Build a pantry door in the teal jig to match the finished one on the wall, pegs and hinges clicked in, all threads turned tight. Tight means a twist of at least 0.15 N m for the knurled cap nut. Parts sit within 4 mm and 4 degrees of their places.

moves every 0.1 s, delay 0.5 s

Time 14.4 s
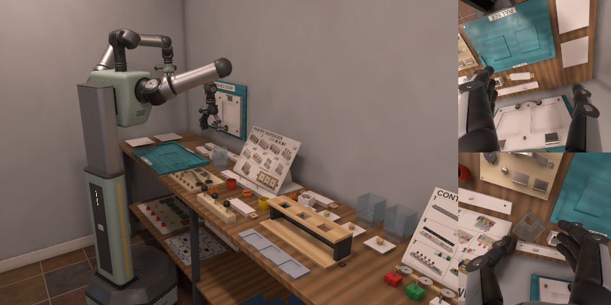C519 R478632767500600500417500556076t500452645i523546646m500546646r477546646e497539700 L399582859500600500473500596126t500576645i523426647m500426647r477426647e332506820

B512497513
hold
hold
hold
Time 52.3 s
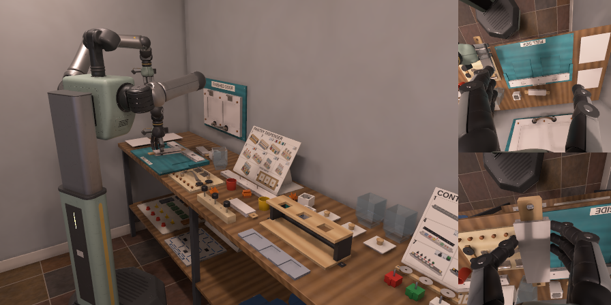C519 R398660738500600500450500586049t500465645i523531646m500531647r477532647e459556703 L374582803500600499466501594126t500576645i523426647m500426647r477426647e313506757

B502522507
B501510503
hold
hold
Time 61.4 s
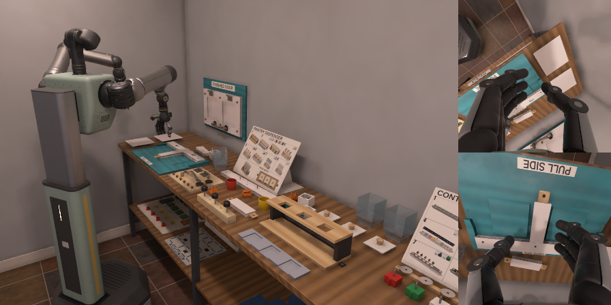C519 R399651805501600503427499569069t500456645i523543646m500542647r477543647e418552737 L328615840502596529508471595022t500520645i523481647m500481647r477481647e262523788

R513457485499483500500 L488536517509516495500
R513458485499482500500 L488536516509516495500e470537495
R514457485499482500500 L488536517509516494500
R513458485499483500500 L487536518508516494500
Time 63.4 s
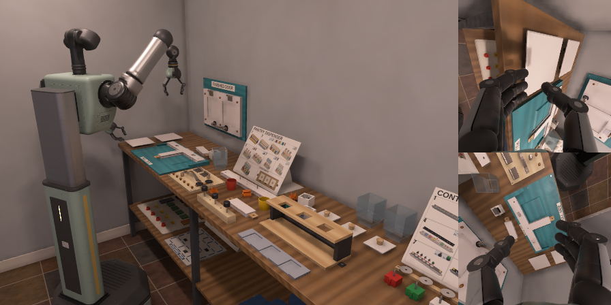C519 R420583782499600500403499476069t500456645i523543646m500542647r477543647e420506705 L308676871561567542555426538022t500520645i523481647m500481647r477481647e229579790

L500498498
hold
L501501499
L505509502500501500500
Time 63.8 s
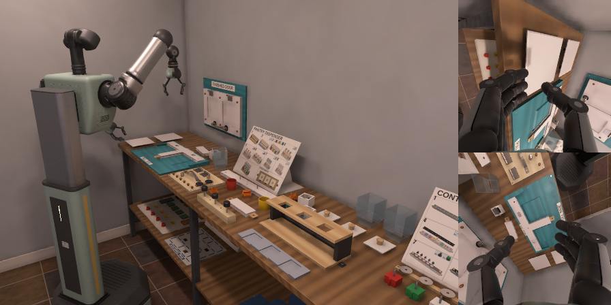C519 R420583782500600500403500476069t500456645i523543646m500542647r477543647e420506705 L308676871561567542555426538022t500520645i523481647m500481647r477481647e229579790

L509518505
L511523507500501500500
L511524508500501500500
L510520506
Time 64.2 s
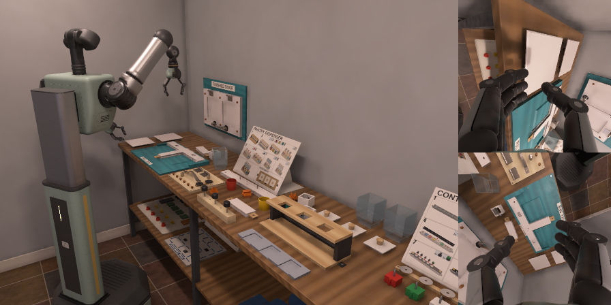C519 R420583782500600500403500476069t500456645i523543646m500542647r477543647e420506705 L308676871561567542555426538022t500520645i523481647m500481647r477481647e229579790

L508516504
L508511503
L509506504
L510501505
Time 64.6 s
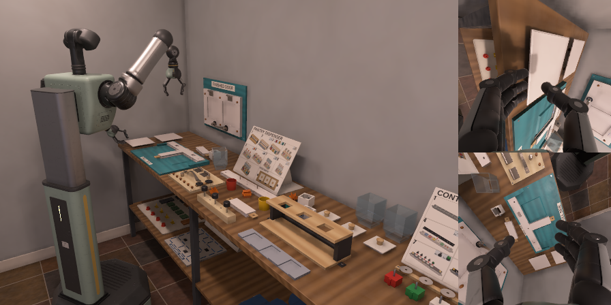C519 R420583782500600500403500476069t500456645i523543646m500542647r477543647e420506705 L312685874562567541556426537022t500520645i523481647m500481647r477481647e238586793

L510501504
L506501503
hold
hold
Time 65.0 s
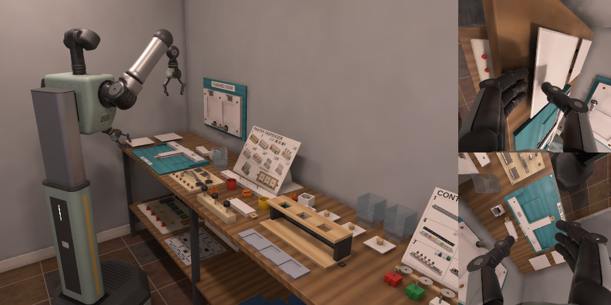C519 R420583782500600500403500476069t500456645i523543646m500542647r477543647e420506705 L316691876562567541555425537022t500520645i523481647m500481647r477481647e243591794

L500500498
hold
Lt500498500i500501500m500501500r500502500
Lt500495500i500504500m500505500r500505500
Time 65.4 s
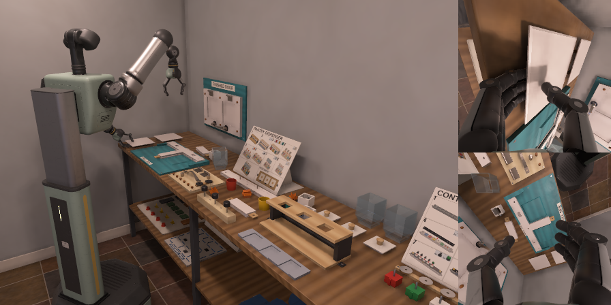C519 R420583782500600500403500476069t500456645i523543646m500542647r477543647e420506705 L319691878562567541556426537022t500520645i523481646m500481647r477481647e247592794

hold
Lt500495500i500504500m500505500r500505500
Lt500495500i500504500m500505500r500505500
Lt500495500i500504500m500505500r500505500
Lt500500499i500504500m500505500r500505500
Lt500500499i500502500m500500499r500500499
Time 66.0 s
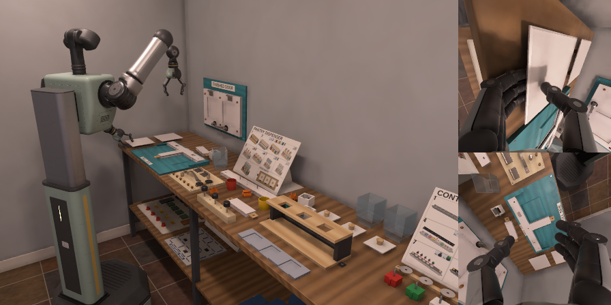C519 R420583782500600500403500476069t500456645i523543646m500542647r477543647e420506705 L319691878562567541556426537015t500517645i523484646m500484647r477484647e247592794

Lt500482492i500508497m500509496r500509496
Lt500467481i500515493m500516492r500517492
L500497499t500459470i500522488m500523488r500524488
L501489499t500463473i500522488m500524488
L502481499t500466475i500523487m500525487r500525487
L503476500t500469478i500524487
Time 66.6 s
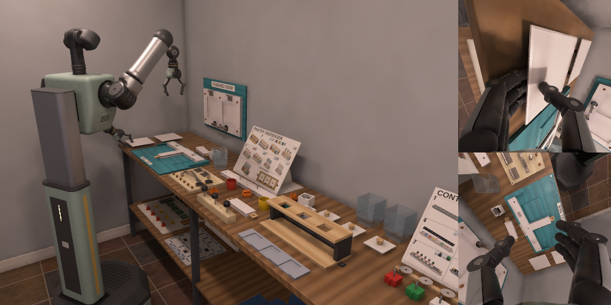C519 R420583782500600500403500476069t500456645i523543646m500542647r477543647e420506705 L319691878562567541555425537010t500516645i523488647m500488647r477488647e247593794

L505473502t500470479r500525486
L509470504500501501500
L511469505
L511466505
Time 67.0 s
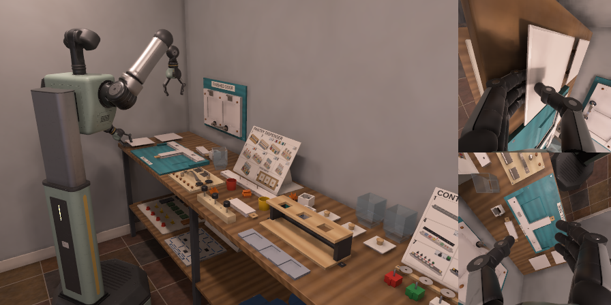C519 R420583782500600500403500476069t500456645i523543646m500542647r477543647e420506705 L319689878563566541555425536001t500507641i523489646m500489646r477489646e246591794

L510462504i500522488r500522488
L510460500
L511463494e497479501
L517474481e497484501
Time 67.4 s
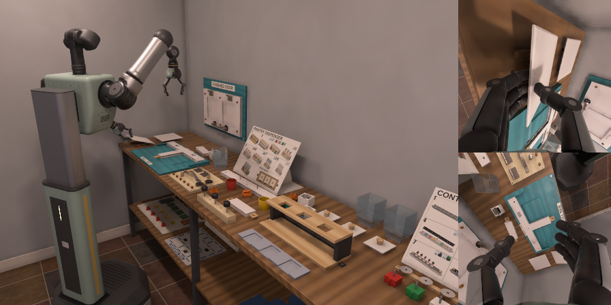C519 R420583782500600500403500476069t500456645i523543646m500542647r477543647e420506705 L321678880562567541556426537000t500507641i523490645m500490646r477490646e243584795

L524488469e498491500
L531496460e500496500
L533498456e504498502
L534500454
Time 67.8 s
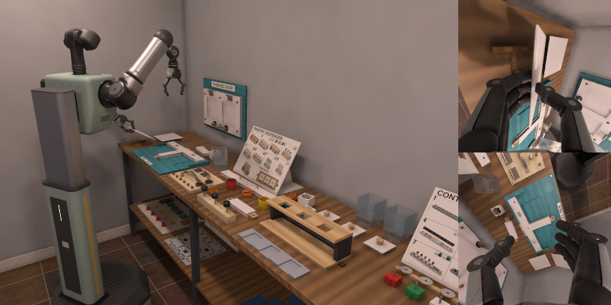C519 R420583782500600500403500476069t500456645i523543646m500542647r477543647e420506705 L326661881562567541556426536000t500508642i523491645m500491645r477491645e241573796

L534500453
L533500454
L533499454
L533500454
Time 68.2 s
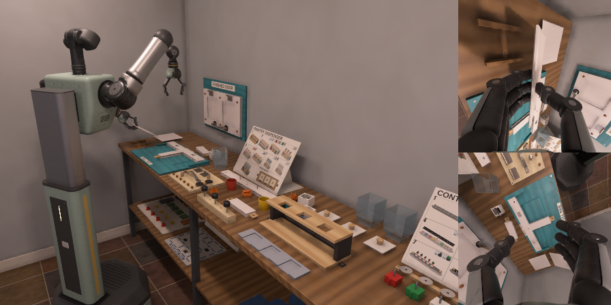C519 R420583782500600500403500476069t500456645i523543646m500542647r477543647e420506705 L335657870562567541556426536000t500508642i523491645m500491645r477491645e240570796

L533500455e524503506
L532500455e528502506
L532500455e529503506
L533501455e532505506
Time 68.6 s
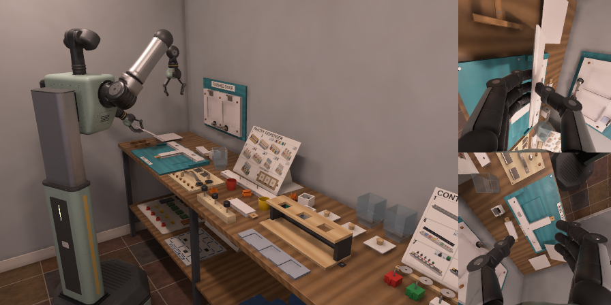C519 R420583782500600500403500476069t500456645i523543646m500542647r477543647e420506705 L349657851562567541556426536000t500508642i523491645m500491645r477491645e242570797

L533500456
L532500455
L532499456
L532501455
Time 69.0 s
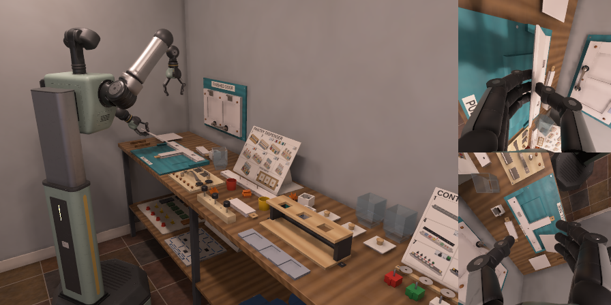C519 R420583782499600500403499476069t500456645i523543646m500542647r477543647e420506705 L364658831562567541556426537000t500508642i523491645m500491645r477491645e251571799

L533500454
L532500455
L532500456501500500500e548511490
L529500460
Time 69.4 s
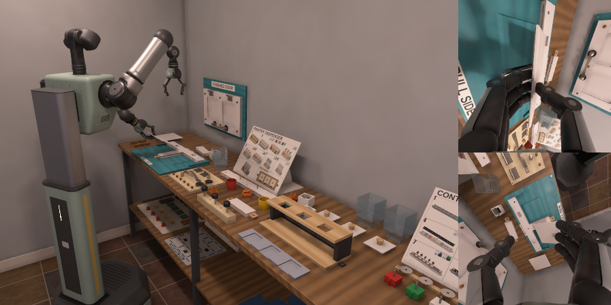C519 R420583782500600500403500476069t500456645i523543646m500542647r477543647e420506705 L380659810562567541556426537000t500508642i523491645m500491645r477491645e269575801

L526499464t500469479i500522488
L515500478
L504499493
hold
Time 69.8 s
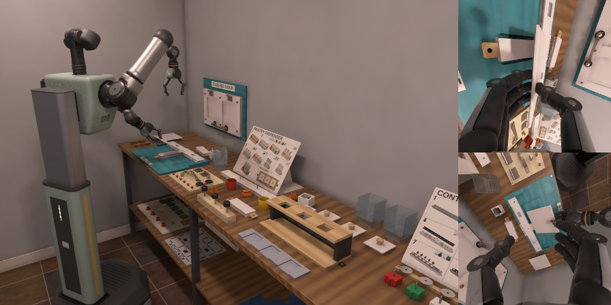C519 R420583782500600500403500476069t500456645i523543646m500542647r477543647e420506705 L393659792562567540556426537000t500508642i523491645m500491645r477491645e284579799

hold
hold
hold
L498499499
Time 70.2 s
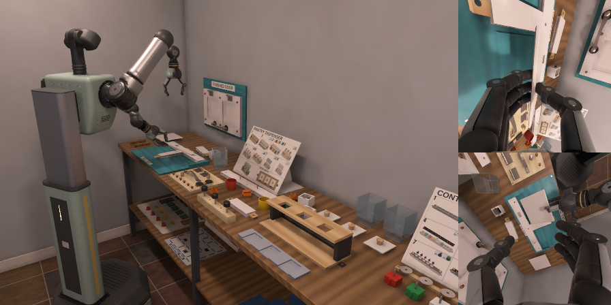C519 R421583782499600500403499476069t500456645i523543646m500542647r477543647e420506705 L404660778562567541556426536000t500508642i523491645m500491645r477491645e299584794

hold
hold
hold
L504506503
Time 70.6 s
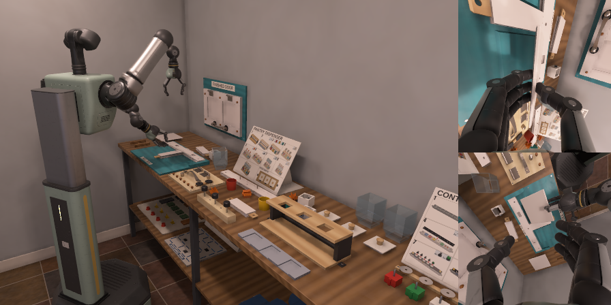C519 R420583782499600500403499476069t500456645i523543646m500542647r477543647e420506705 L403660778562567541556426537000t500508642i523491645m500491645r477491645e299584795

L508513506500499500500
L504516502
L496515497
L491516494
L489516493
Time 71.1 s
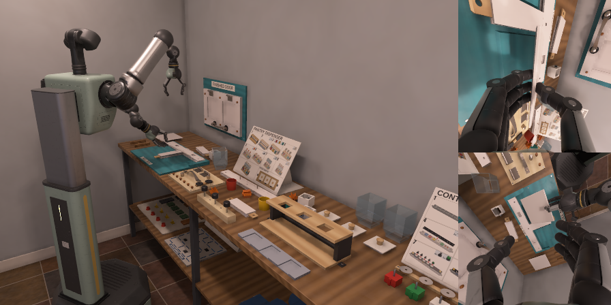C519 R420583782499600500403499476069t500456645i523543646m500542647r477543647e420506705 L403660778562567541556426536000t500508642i523491645m500491645r477491645e299584795

L488517493
L489519493
L491520494t500469480m500523487
L492520494
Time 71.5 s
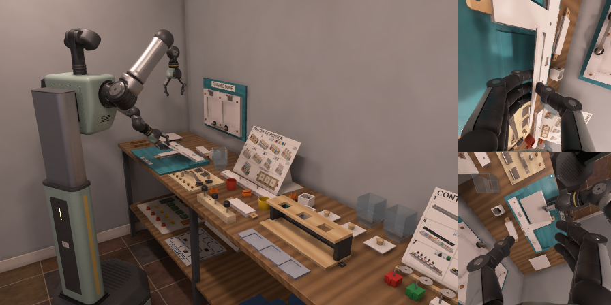C519 R421583782499600500403499476069t500456645i523543646m500542647r477543647e420506705 L405667779561567541556426537000t500508642i523491645m500491645r477491645e300587793

L493520495i500523487r500523488
L495519496
L496517497e507504496
L496515498499500501500t500471482i500524485m500525485
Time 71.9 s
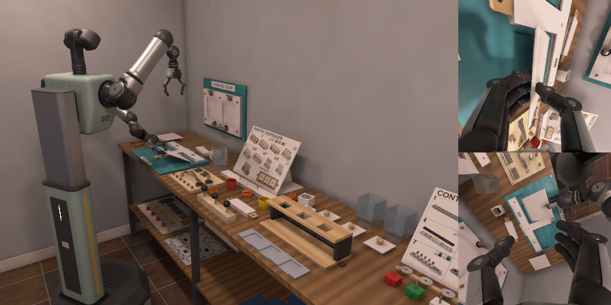C519 R420583782499600500403499476069t500456645i523543646m500542647r477543647e420506705 L401674777562567542556426537000t500508642i523491645m500491645r477491645e300589793

L498508499
Lt500472484i500525485r500525486
L499500499
hold
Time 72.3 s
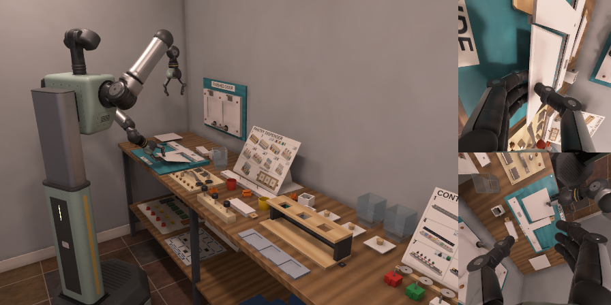C519 R420583782499600500403499476069t500456645i523543646m500542647r477543647e420506705 L398683775562566542555425537000t500507642i523490646m500490646r477490646e301592792

Lt500479489i500520489m500520489r500520490
L499500499498500503500t500493497i500507497m500507497r500507497
L499499500497500505500t500501500i500499500m500499500r500499500
L499499500496500506500
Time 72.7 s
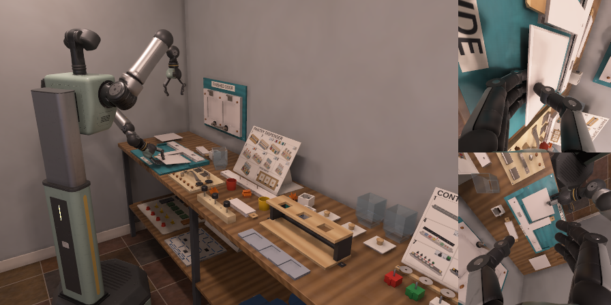C519 R420583782499600500403499476069t500456645i523543646m500542647r477543647e420506705 L398687774562566541555425537000t500507641i523490646m500490646r477490646e303593791

L499499499496500506500t500501500i500500499m500500499r500500499
L499499499496500506500t500502500i500501499m500501499r500501499
L499498500496500506500t500504501i500499499m500499499r500499499
L499498500496500506500t500510502i500494499m500494499r500494499
L499499499496500507500t500518503i500490499m500489499r500489499
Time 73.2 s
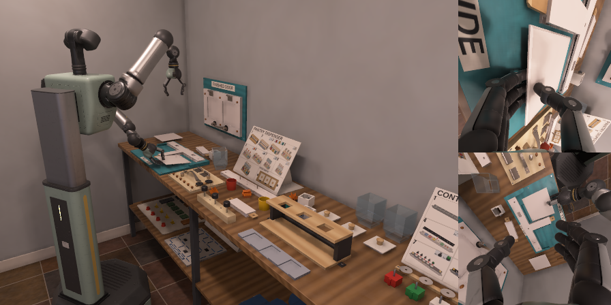C519 R420583782499600500403499476069t500456645i523543646m500542647r477543647e420506705 L397687774560569540558428538001t500507641i523488647m500488647r477488647e302593791

L499499499496500507500t500521503i500488499m500487499r500487499
L498499499496499507500t500513502i500493500m500493500r500493500
L497499498496499506500t500505501i500496500m500498500r500498500
L497499497496500505500t500499501i500499501
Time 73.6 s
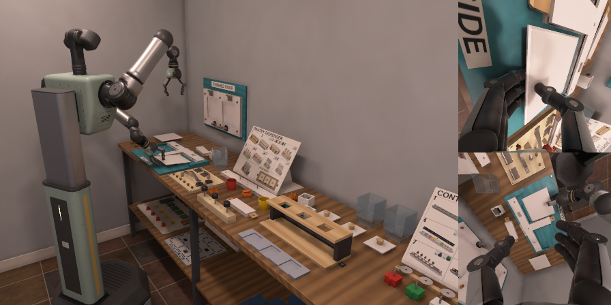C519 R420583782499600500403499476069t500456645i523543646m500542647r477543647e420506705 L397687774554577535564436542006t500509641i523486647m500486647r477486647e301595791

L495499497498500504500i500501500
L494499497499500502500
Li500502500
L498499499
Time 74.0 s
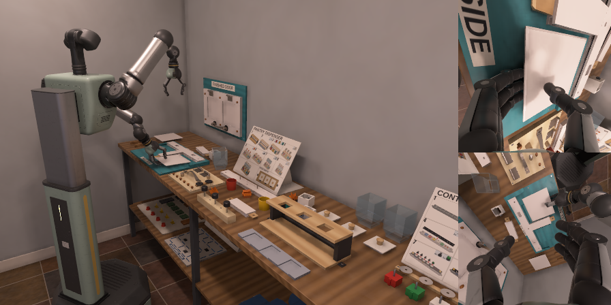C519 R420583782499600500403499476069t500456645i523543646m500542647r477543647e420506705 L397688774544584530570446547036t500527644i523474646m500474646r477474646e304595789

hold
hold
L504500501
L508500504500501500500
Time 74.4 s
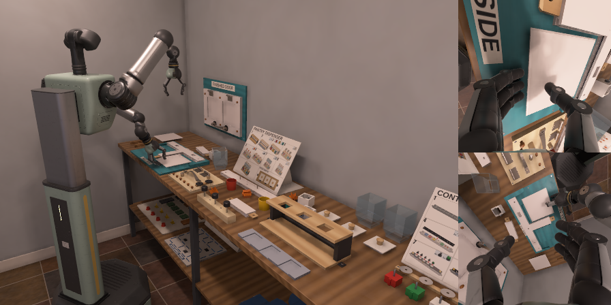C519 R420583782499600500403499476069t500456645i523543646m500542647r477543647e420506705 L395688773540587527572451549034t500526645i523474646m500475646r477475646e305595789

L509500505
L508499504
L507499504
L507499505
L507499505
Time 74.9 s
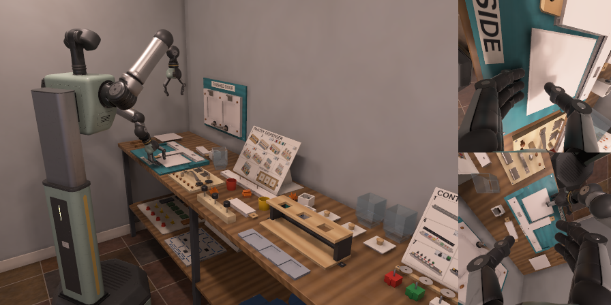C519 R420583782499600500403499476069t500456645i523543646m500542647r477543647e420506705 L396688773540587527573451548033t500526645i523475646m500475646r477475646e306595789

L507499505
L507499505
L507499504
L504499502
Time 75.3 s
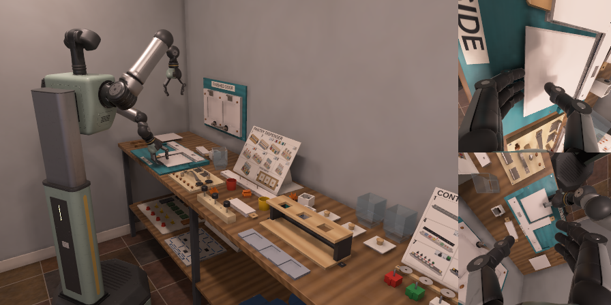C519 R420583782499600500403499476069t500456645i523543646m500542647r477543647e420506705 L400688775541587527573451548033t500526645i523475646m500475646r477475646e307595788

hold
L499499500
hold
L497499499t500498499i500501500r500501500
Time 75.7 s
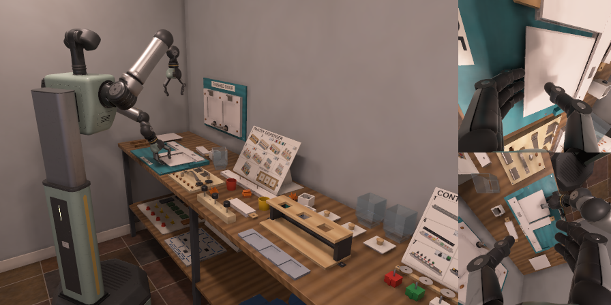C519 R420583782499600500403499476069t500456645i523543646m500542647r477543647e420506705 L403688778540587527573451548033t500526645i523475646m500475646r477475646e310594787

L491494495t500495499i500505500m500504500r500504500
L486486491t500495500
L487473492r500504500
L489464495500499500500t500501500i500499500m500499500r500499500
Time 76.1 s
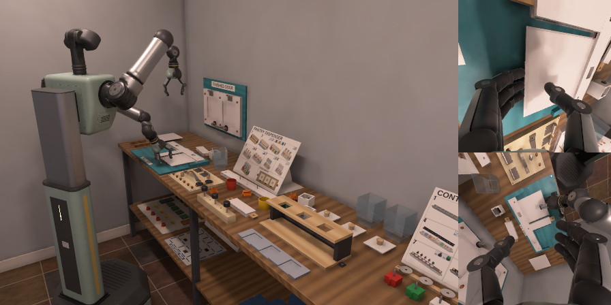C519 R420583782499600500403499476069t500456645i523543646m500542647r477543647e420506705 L404688778541587527573451548033t500526645i523475646m500475646r477475646e310594787

L484465502501498500500t500491497i500505499m500504499r500504499
L475472508501497499500t500499500i500501500m500500501r500500501
L462483516502495497500t500498500i500501500m500500501r500501500
L453494521503494497500t500490497i500505499m500505499r500505499
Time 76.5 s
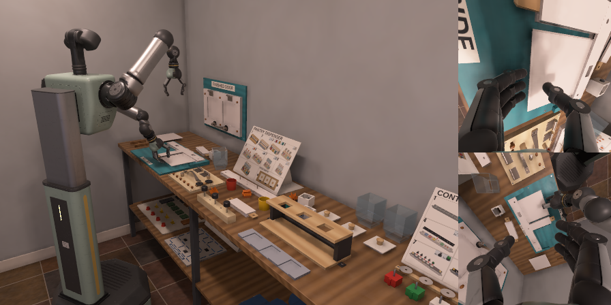C519 R420583782499600500403499476069t500456645i523543646m500542647r477543647e420506705 L400682776541587527573451548026t500522645i523480646m500478646r477478646e307592789

L449498522503493497500t500502501i500499500m500502500r500501500
L449498522503493496500
L450498522503493496500
L450498523503493497500i500499501
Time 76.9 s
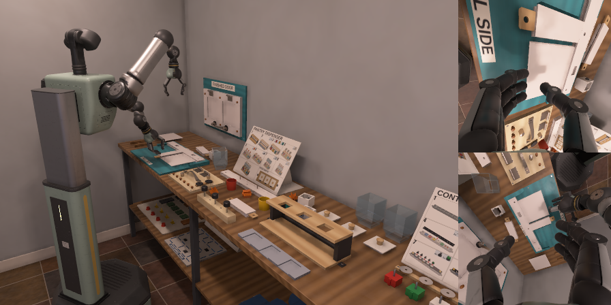C519 R421583782499600500403499476069t500456645i523543646m500542647r477543647e420506705 L392671778541586529570450550021t500518644i523482646m500479646r477480646e302587793

L450498523503493497500
L450498523503493496500e440494494
L449499522504493497500e440492491
L450498523504493497500
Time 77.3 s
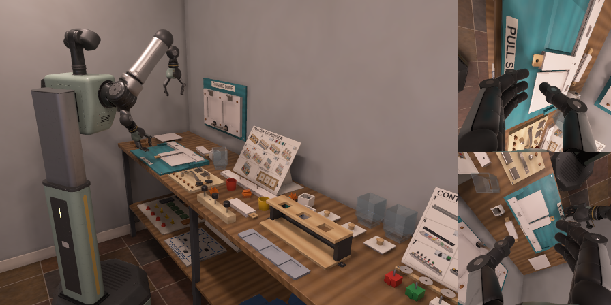C519 R420583782499600500403499476069t500456645i523543646m500542647r477543647e420506705 L370670789542582538562443554020t500518644i523482646m500481646r477481646e280586799

L451498522504492497500
L451498522504492497500
L451497523504493497500
L452498523504494497500e453492471
